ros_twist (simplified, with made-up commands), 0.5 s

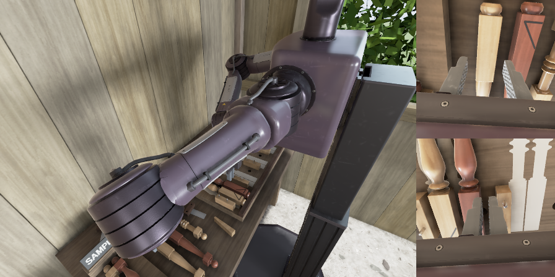R 267 48 881, 0 -1 -100, 0 -100 1, 8. L 337 417 865, 0 0 -100, 0 -100 0, 47. Base. Camera -32 596 1546, 48 -65 -59, -83 -56 -6

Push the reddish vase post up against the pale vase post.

right_twist: {linear: {x: 0.000, y: -0.010, z: -0.010}, angular: {x: 0.00, y: 0.00, z: 0.00}}
right_gripper: {position: 0.000}
left_twist: {linear: {x: 0.000, y: 0.000, z: 0.000}, angular: {x: 0.00, y: 0.00, z: 0.00}}
left_gripper: {position: 0.047}
cmd_vel: {linear: {x: 0.000, y: 0.000}, angular: {z: 0.000}}
